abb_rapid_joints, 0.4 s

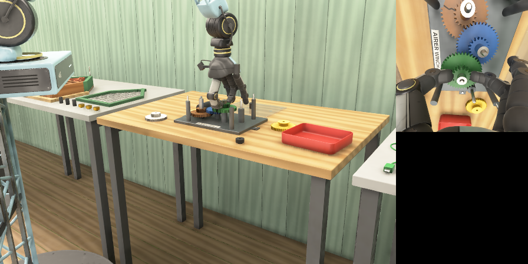R joints -8 43 7 109 -8 27 -21, 680 157 72, 3 3 -100, 74 67 4, 30, tips 0 -28 157, 30 99 174, 0 25 159, -30 100 174. Torso joints 544. Base. Camera 354 -1092 387, 17 94 -30, 98 -19 -3
MoveAbsJ [-7.8,42.6,7.4,108.5,-8.2,27.4,-21.5], vmax, fine, tool0;
g_MoveTo 30.0;
Set_thumb [0.0,-28.4,157.4];
Set_index [30.3,99.2,174.3];
Set_middle [0.0,24.9,159.4];
Set_ring [-30.3,100.4,173.7];
Set_torso [544.4];
Set_base [0.0,0.0,0.0];

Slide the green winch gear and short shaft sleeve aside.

MoveAbsJ [-7.3,39.7,8.1,108.7,-7.8,30.1,-21.8], vmax, fine, tool0;
g_MoveTo 15.5;
Set_thumb [0.0,-24.0,155.7];
Set_index [30.3,94.2,176.3];
Set_middle [0.0,18.5,156.3];
Set_ring [-30.3,94.4,176.7];
Set_base [0.1,0.0,0.0];
